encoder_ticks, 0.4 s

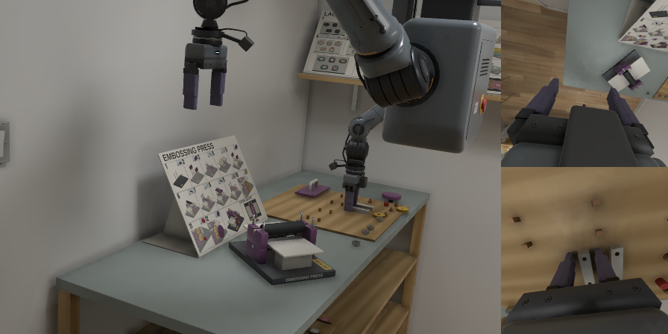R joints 81 77 -125 86 -45 1 -80, 342 -566 874, 0 0 -100, 0 -100 0, 38. L joints -23 139 33 114 -69 39 146, 432 315 1300, 0 0 -100, 0 -100 0, 94. Torso joints 632. Base. Camera -241 1388 1459, 44 -87 -23, -88 -47 8
2964,2920,620,3027,1532,2058,1141,38,1783,3628,2425,3345,1266,2494,3709,94,632,0,0,2048

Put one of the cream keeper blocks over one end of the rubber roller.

2964,2920,621,3027,1533,2058,1141,0,1783,3628,2425,3345,1266,2494,3709,94,632,0,0,2048
